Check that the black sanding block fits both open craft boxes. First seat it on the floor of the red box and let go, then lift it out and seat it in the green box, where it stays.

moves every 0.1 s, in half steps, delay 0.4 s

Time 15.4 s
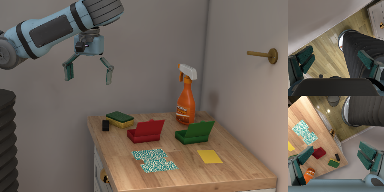C517 R461602617500600500404500527120e475535559 L305602658500600500596500473120e271510623

hold
R502500502
R511500513504498494500
R528500530513494487500
R547496551521488477500
R566490572530480468500
R579478589535472458500
R584462605539462448500
R583442623542448438500
R566426630540436432500
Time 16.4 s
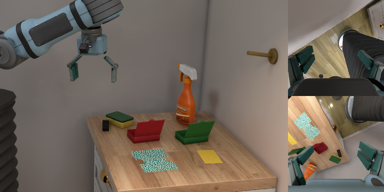C517 R466602623508599508403506523120e475533561 L305602658500600500596500473120e271510623

R540416633536422426500
R508416631529410422500
R479426621519400417500
R454444605507394412500
R435470584497388408500
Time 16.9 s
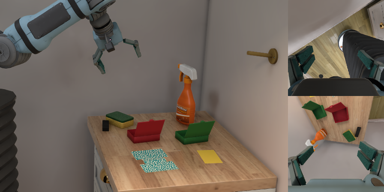C517 R486592650539579546412547494120e471526568 L305602658500600500596500473120e271510623

R425504556487390409500
R424536530479390409500
R438560502473398414500
R455578481467406418500
R474584466462414426500
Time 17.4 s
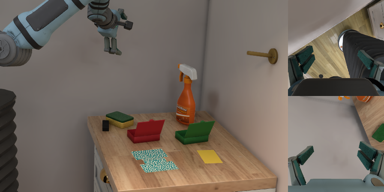C517 R480576679524548584492588453120e467521577 L305602658500600500596500473120e271510623

R495580456462428436500
R511570453463438442500
R519558455467450450500
R522544463470462460500
R519530475478476473500
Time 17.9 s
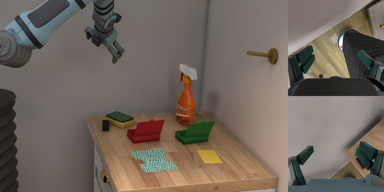C517 R466592680491565575586543472120e467522586 L305602658500600500596500473120e271510623

R511516487487486485500
hold
R500498498
hold
hold
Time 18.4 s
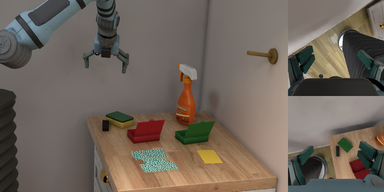C517 R470606670495585552600502506120e466523591 L305602658500600500596500473120e271510623

R500502500
R500508500e500508502 L500508500e500508500
R500520500e500520500 L500520500e500520500
R500532500e498534500 L500532500e500534498
R500544500e500542502 L500544500e498544500
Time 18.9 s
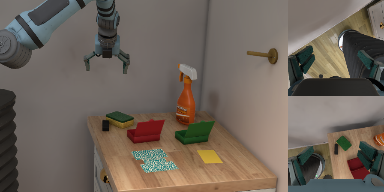C517 R471606669496587550600500508120e466522592 L305602658500600500596500473120e271510623

R500554500e502548504 L500554500e498550508
R500548500e502544502 L500550500e498546506
R500542500e500542500 L500542500e500542500
R500540500e498542500 L500540498e500542498
R500542500e498542500 L500540498e500542498
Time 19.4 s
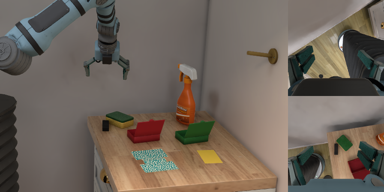C517 R471613669496587550600500508120e466529592 L305609658500600500596500473120e271516624

R500542500e500542500 L500542500e500544500
R500542500e500542500 L500542500e500542500
R500540500e500540500 L500542500e500542500
R498544500e500542500 L500544500e498544500
R500540500e498542500 L500540500e500542498
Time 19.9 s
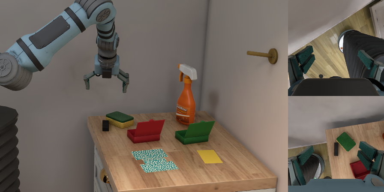C517 R471625670496587550600500508120e466540592 L305621658500600500596500473120e271528625

R500542498e500542498 L500540500e500542498
R500542498e500542498 L500542500e500542498
R500536500e498540498 L500536500e500540494
R500524500e496532496 L500524500e501534488
L498510500
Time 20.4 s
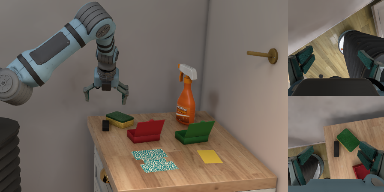C517 R471636670496587550600500508120e466551592 L305632658500600500596500473120e271539625

hold
L500500500
hold
hold
R500502500500500500460
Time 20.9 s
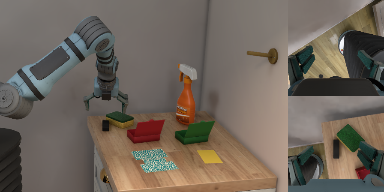C517 R471644669496587550600500508120e466560591 L305640658500600500596500473120e271548623

R500500500500500500460
R500500500500500500460
R500500500500500500460
R500502500500500500460
R500500500500500500460
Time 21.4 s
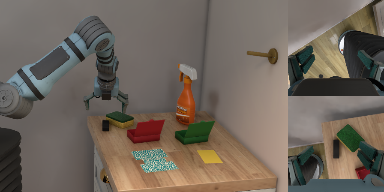C517 R471644670496587550600500508119e466560592 L305640658500600500596500473120e271547623

hold
hold
R500502500
R500508498
R500514496
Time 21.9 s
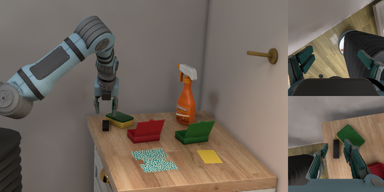C517 R471644670496587550600500508037e466560592 L305640658500600500596500473120e271547623

R502522498
R502530498
R500534500
R500534500
R500528500
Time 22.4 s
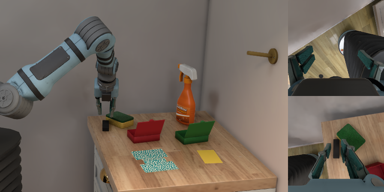C517 R471645669496587550600500508029e467560592 L305640658500600500596500473120e271547623

R500522498
R500514498
R500506500
hold
hold
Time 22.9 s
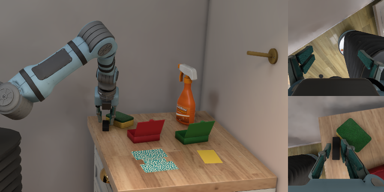C517 R471653669496587550600500508029e468564595 L305640658500600500596500473120e271547623

R500502500500500500488
hold
hold
hold
hold
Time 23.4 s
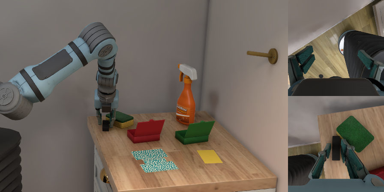C517 R471655669496587550600500508029e469565596 L305640658500600500596500473120e271547623

hold
R500474500
R500448498
R508434492500510500500
R519438487500522500500
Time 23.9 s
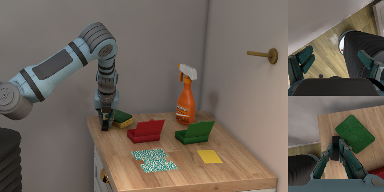C517 R471655669496587550600500508018e469565596 L305640658500600500596500473120e271547623

R529454482500532500500
R535470480500536500500
R537480480500540500500
R537484478498540500500
R535488478498540498500
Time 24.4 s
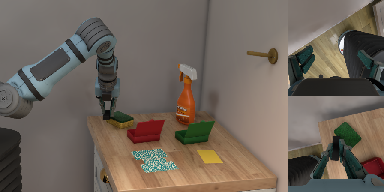C517 R474642667501586550600500498018e467560589 L305640658500600500596500473120e271547623

R535490478500540498500
R535492478500540498500
R535496478500540500500
R537500476498540500500
R535502476498540498500
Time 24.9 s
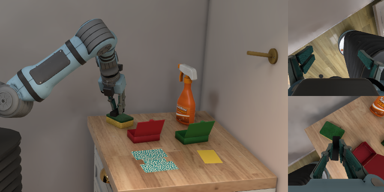C517 R483638662517587547594500465018e469560582 L305640658500600500596500473120e271547623

R535504476498540498500
R533506478500540500500
R535510476500540500500
R535514476498540498500
R535516478498538498500
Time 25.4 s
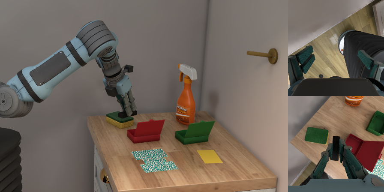C517 R492637656532587538576500435018e469561580 L305640658500600500596500473120e271547623

R531518480500536500500
R525516481500530500500
R517512487500520498500
R508504492498510498500
hold
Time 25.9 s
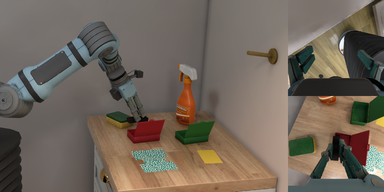C517 R501640650543587525550500414018e470562583 L305640658500600500596500473120e271547623

R500500500
hold
R500502500
R502514500500502500500
R502528500
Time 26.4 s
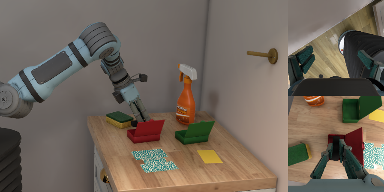C517 R504642648546587519539500408018e470563585 L305640658500600500596500473120e271547623

R502538502500502500500
R502540500
R500532500
R500524500
R498516500
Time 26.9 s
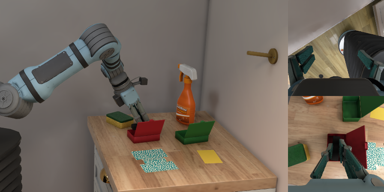C517 R504647648546587519538500408018e471564586 L305640658500600500596500473120e271547623

R500510500
hold
R500500500500500500512
hold
hold
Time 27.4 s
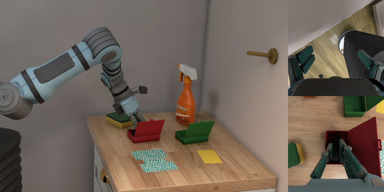C517 R505654648546587519538500407018e472567590 L305640658500600500596500473120e271547623

hold
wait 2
R500482498
R500466498
R500460500
R500466500
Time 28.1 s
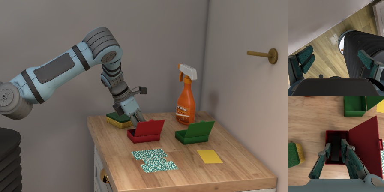C517 R505654648546587519538500407030e472567590 L305640658500600500596500473120e271547623

R500480500
hold
hold
R500500500
R500502500
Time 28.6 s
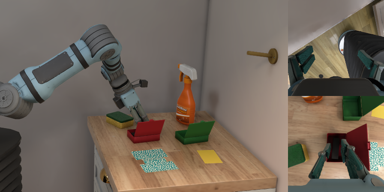C517 R505647648546587519538500408030e471564587 L305640658500600500596500473120e271547623

R500516500502504500500
R500530502502506500500
R500536502500506500500
R500530500
R500518500
R500508500
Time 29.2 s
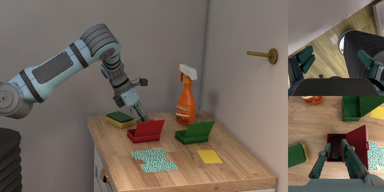C517 R505647648546587519537500407030e471565587 L305640658500600500596500473120e271547623

R500502500
hold
hold
R500500500500500500488
hold
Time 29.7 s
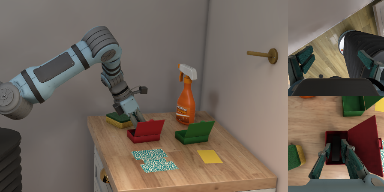C517 R505654648547587517535500406030e471567591 L305640658500600500596500473120e271547623

hold
R500500498500500500497
hold
R500500500
hold
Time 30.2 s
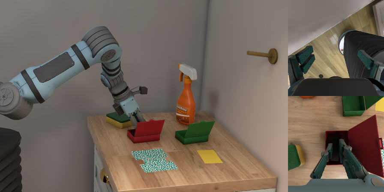C517 R505654648547587517535500406018e471567592 L305640658500600500596500473120e271547623

hold
hold
R500472500
R502442500
R516416499
R538408500500498500500
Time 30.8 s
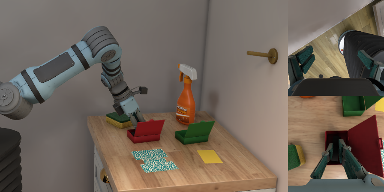C517 R505654648547587517535500406015e471567591 L305640658500600500596500473120e271547623

R570426502
R598454506500496500500
R614486507500496498500
R616508505500496498500
R612526505500496496500
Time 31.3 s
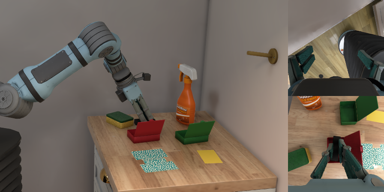C517 R508639648547587518535500406015e470562586 L305640658500600500596500473120e271547623

R604536504500496496500
R582536503500496494500
R558530503
R532516502
hold
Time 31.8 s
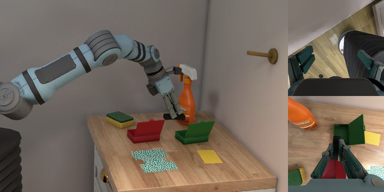C517 R535636649544588519539501408015e474571592 L305640658500600500596500473120e271547623

hold
hold
R502516500
R504530500
R504540500
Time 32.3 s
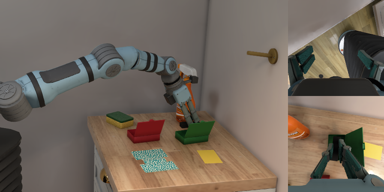C517 R547643650545587520540500409015e475581601 L305640658500600500596500473120e271547623

R502540500
R500534500
R500524498
R500514500
R498508500
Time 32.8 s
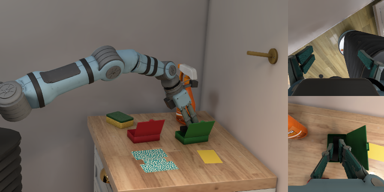C517 R548648650546586520540500408015e476583602 L305640658500600500596500473120e271547623

R498504500
R500502500500500500515
hold
hold
hold
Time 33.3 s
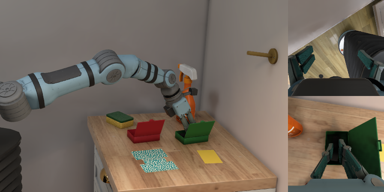C517 R548654650546586520540500408015e476586603 L305640658500600500596500473120e271547623

hold
hold
R500474500
R498448498
R492420496
R484406491
